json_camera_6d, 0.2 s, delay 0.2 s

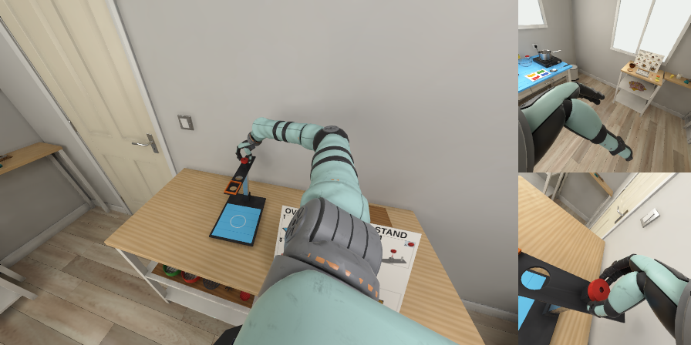R -68 -60 817, 1 80 60, -81 -34 47, 39, tips 13 13 104, 18 65 105, 3 65 105. L -532 173 -32, -36 12 93, 82 -44 37, 81, tips 13 10 103, 18 -89 104, 3 -89 105. Base. Head -60 37. Camera 722, 0 -80 -60
{"right": {"position": [-0.068, -0.060, 0.817], "rotation": [-0.581, 0.494, -0.647, -0.814, -0.344, 0.468], "gripper": 0.039, "thumb": [0.013, 0.013, 0.104], "index": [0.018, 0.065, 0.105], "middle": [0.003, 0.065, 0.105]}, "left": {"position": [-0.532, 0.173, -0.032], "rotation": [-0.447, -0.892, -0.061, 0.820, -0.436, 0.371], "gripper": 0.081, "thumb": [0.013, 0.010, 0.103], "index": [0.018, -0.089, 0.104], "middle": [0.003, -0.089, 0.105]}, "base": [0.000, 0.000, 0.000], "head": [-1.049, 0.646]}

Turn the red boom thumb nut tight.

{"right": {"position": [-0.070, -0.061, 0.818], "rotation": [-0.495, 0.522, -0.694, -0.869, -0.298, 0.396], "gripper": 0.029, "thumb": [0.013, 0.017, 0.105], "index": [0.018, 0.059, 0.105], "middle": [0.003, 0.058, 0.105]}, "left": {"position": [-0.533, 0.172, -0.031], "rotation": [-0.448, -0.892, -0.061, 0.819, -0.437, 0.371], "gripper": 0.081, "thumb": [0.013, 0.010, 0.103], "index": [0.018, -0.089, 0.104], "middle": [0.003, -0.089, 0.105]}, "base": [0.000, 0.000, 0.000], "head": [-1.048, 0.646]}
